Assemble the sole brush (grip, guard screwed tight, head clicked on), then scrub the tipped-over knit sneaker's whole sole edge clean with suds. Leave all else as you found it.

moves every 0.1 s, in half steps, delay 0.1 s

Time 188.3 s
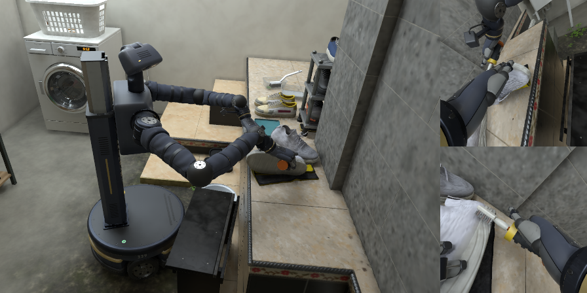C532 R585703535527596498596473489000t566596578i521545589m505540584r489539579l471545571e493673479 L547702576511598484450519584030t555396575i527356596m504346601r482358601l460377585e483680664

R547514508496518486500 Li501500500r500501501
R547506511494520513500i500497493m500499492r500499494 Li500501501r500497496
R542498511492520536500 Lm497512512r500497495
R535494511492516547500i500498494m500500493r500500495 Lr500496494
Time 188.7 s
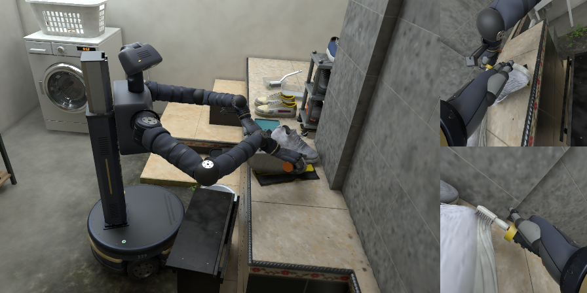C532 R595706536533594490591465477000t566596578i521545589m505540584r489539579l471545571e501676487 L547702576511598484450519584030t555396575i527357597m504346602r482358602l460377585e483680664

R531496509494514551500i500499495m500500496r500500497 Lm497512512r500496494
R535502507494510548500 Lr500500499
R533512503496506540500m500500493r500500495
R525520503497502525500i500499496m500500496r500500497 Lm498512512r500501500
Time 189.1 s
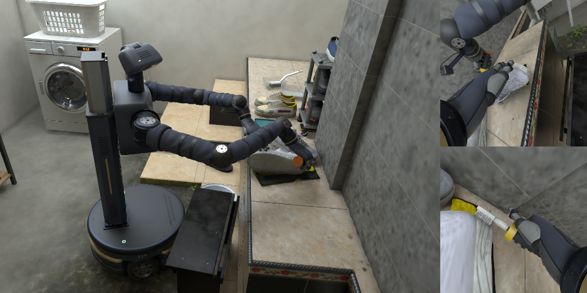C532 R600705538496599483595498468000t566596578i521545589m505540584r489539579l471545571e513671508 L547703576511598485450519584030t555396575i527357597m504346601r483357601l460377585e483680664

R518524498498502513500i500499495 Lm498512511r500497497
R510518496m500500495r500500496 Lr500497496
Ri500497493m500499492r500500494 Lr499497495
R503502501i500498494m500500493 Lm496512512r499497495
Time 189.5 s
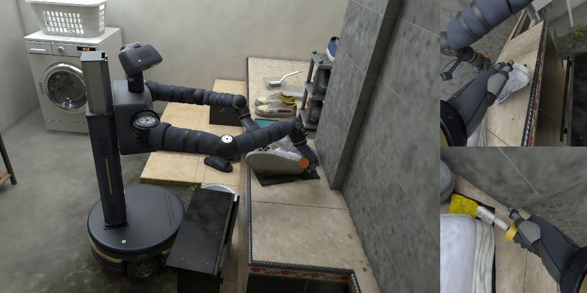C532 R603709538483597483594511466000t566596578i521545590m505540584r489539580l471545571e516669520 L547702576511598484450519584030t555396575i527357597m506346601r483357600l460377585e483680664

Rr500500495 Lr499497496
Ri500499496m500500497r500500497 Lm495512512
Rm500500496 Lm494513512r499497496
Ri500499495 Lr499497495
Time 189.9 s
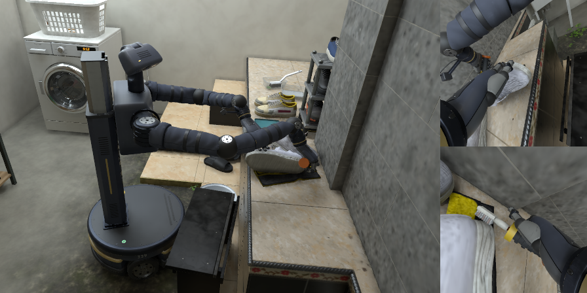C532 R604709538484597483594510466000t566596578i521545589m505540584r489539579l471545571e516669520 L547702576511598484450519585030t555396575i527357597m506346601r483357600l460377585e483680664

Lr499497495
Ri500498494m500500493r500500495 Lm493513512r499497494
Lm493513513r499497494
Lm493514513r499495492
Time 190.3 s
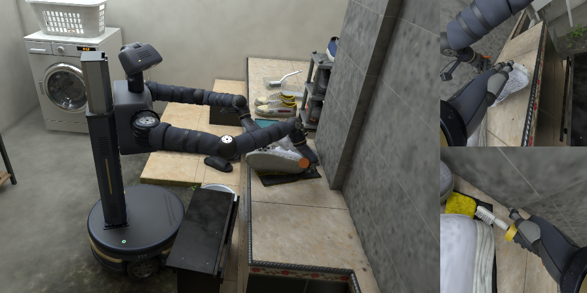C532 R604709538484597483594510466000t566596578i521545589m505540584r489539579l471545571e516669520 L547702576511598484450519585030t555396575i527357597m506346601r482356599l460377585e483680664

Ri500499496m500500497r500500497 Lr500497497
Rm500500496 Lm493514513
Ri500499495 Lr500499498
Ri500499496 Lr500501500
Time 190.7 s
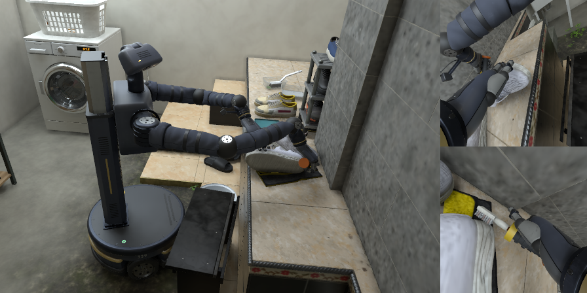C532 R604709538484597483594510466000t566596578i521545590m505541585r489540580l471545571e516669520 L546702576511598484450519585029t555396575i527357597m505347602r482353596l460377585e483680664

Ri500498495 Lr501502502
Lm493513513
Ri500497493m500499492r500499494
hold
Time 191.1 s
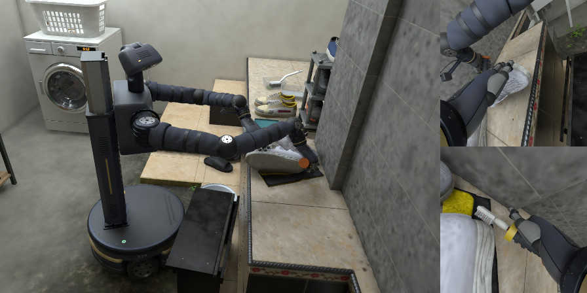C532 R604709538484597483594510466000t566596578i521545590m505541584r489540580l471545571e516669520 L546702576511598484450519585029t555396575i527357597m505347602r482355597l460377585e483680664

R503504501498498501500 Lm493513512
Lm492512512
Rr500500494 Lm492513512
R502504499
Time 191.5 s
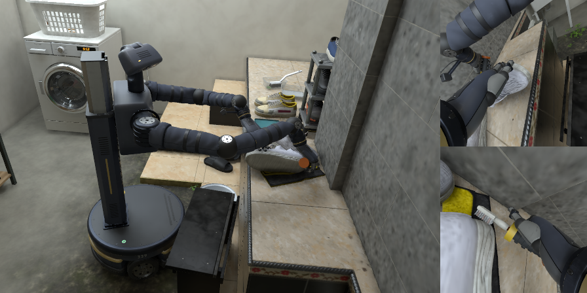C532 R604709538484597482594510467000t565596578i521544589m505540584r489539579l471545571e516669520 L546702576511598484451519585030t555396575i527357597m505346602r483355598l460377585e483680664

Lm492512511
Lm492512511
Lm493512511
Lm493511510
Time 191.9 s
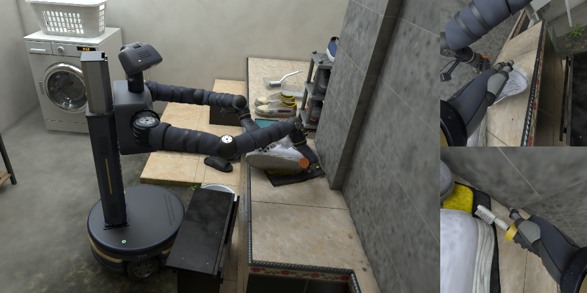C532 R604709538484597482594510467000t565596578i521544589m505540584r489539579l471545571e516669520 L546703576510598485451518585029t555396575i527357597m504348604r483355598l460377585e483680664

Lm493510508
Lm493509508
Lm493508507
hold
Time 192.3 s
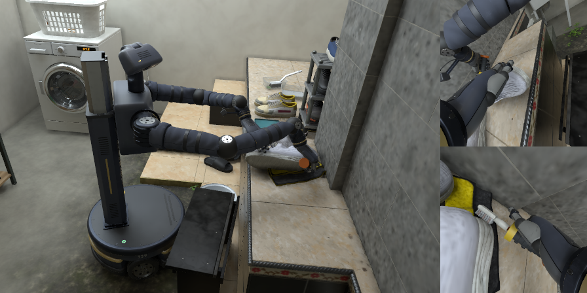C532 R604709538484597483594510466000t565596578i521544589m505540584r489539579l471545571e516669520 L546703576510598486451517585028t555396575i527357597m504350605r483355598l460377585e483680664

Lm493507506
hold
hold
hold
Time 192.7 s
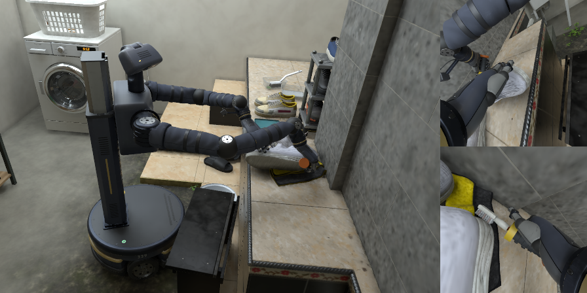C532 R604709538484597482594510466000t565596578i521544589m505540584r489539579l471545571e516669520 L546703576510599486450517585028t555396575i527357597m504349604r483355597l460377585e483680664

hold
Lm493507506
Lr499500500
hold
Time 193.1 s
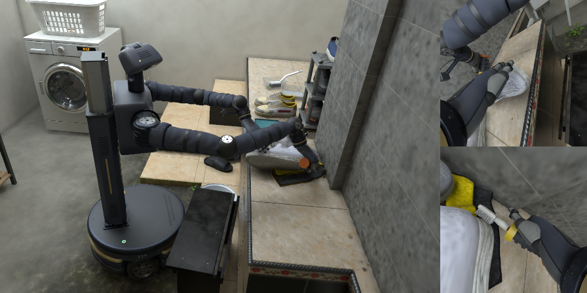C532 R604709538483597482594510466000t565596578i521544589m505540584r489539579l471545571e516669520 L546703576510599486450517585028t555396575i527357597m504349604r483355597l460377585e483680664

R501502497 Lm493507507
hold
R500502500
Lm493506506
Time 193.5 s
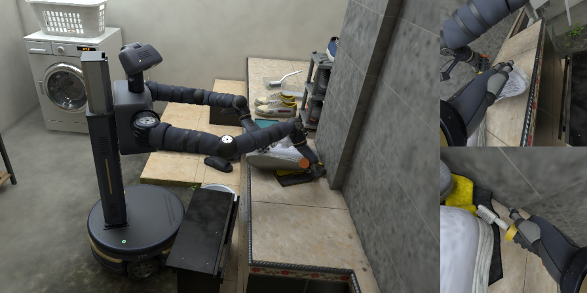C532 R604709538483597482594510466000t565596578i521544589m505540584r489539579l471545571e516669520 L546703576509599486450517585029t555396575i527357597m504348603r482355597l460377585e483680664

Lm493505505
hold
R501502502 Lm493505505r500500501
hold
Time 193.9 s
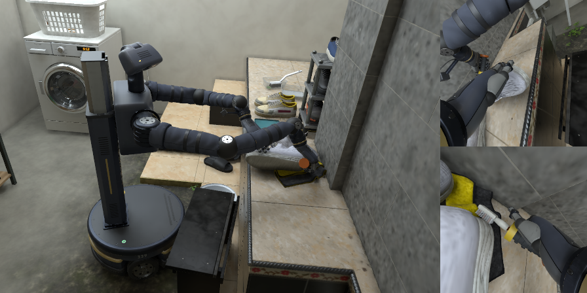C532 R604709538483597482594510466000t565596578i521544589m505540584r489539579l471545571e516669520 L546703576509599486450517585029t555396575i527357597m504347603r482355597l460377585e483680664

Lm493505505
Lr501501501
hold
Lr501500500
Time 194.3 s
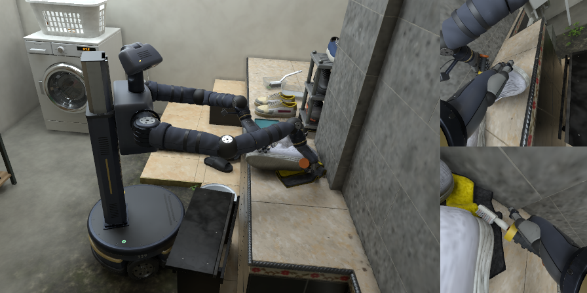C532 R604709538483597482594510466000t565596578i521544589m505540584r489539579l471545571e516669520 L546704576509599486450517585029t555396575i527357597m504347602r482354597l460377585e483680663

Lr500500499
hold
Lr500501500
Lm494505505r500502502
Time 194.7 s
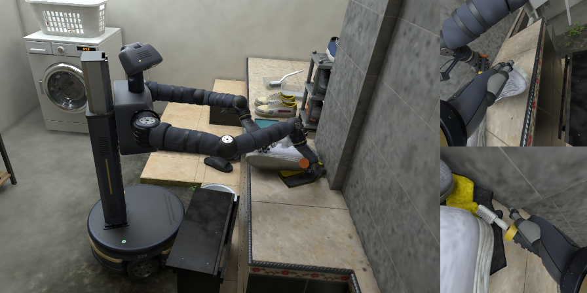C532 R604709538483597482594510466000t565596578i521544589m505540584r489539579l471545571e516669520 L547704576509599486450516585029t555396575i527357597m503347602r483354596l460377585e483680663

Lr500501502
Lm495505506
hold
Lm495505505
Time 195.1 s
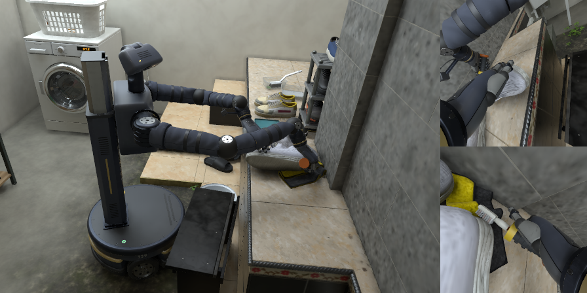C532 R604709538483597482594510466000t565596578i521544589m505540584r489539579l471545571e516669520 L547704576509599486450516585030t555396575i527357597m503346602r483354596l460377585e483680663

Lm495509509
Lm495508508
L503506505m495506505
R502502503 L503500505m496505505r499501501
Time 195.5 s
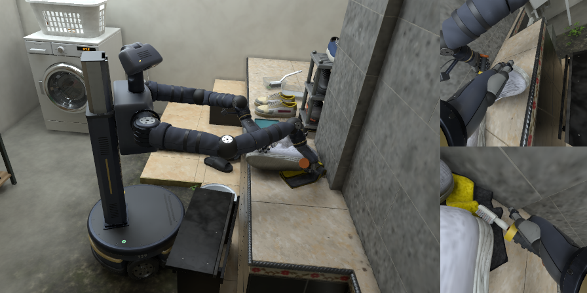C532 R604709538483597482594510466000t565596578i521544589m505540584r489539579l471545571e516669520 L547703576509599486450517585029t555396575i527357597m504347602r483354597l460377585e483680663

R500504504 L503496505m496504504
R496504505 L499498506r500501501
R491502501 L493500504
R487500501 L489502505m498503503r500500499
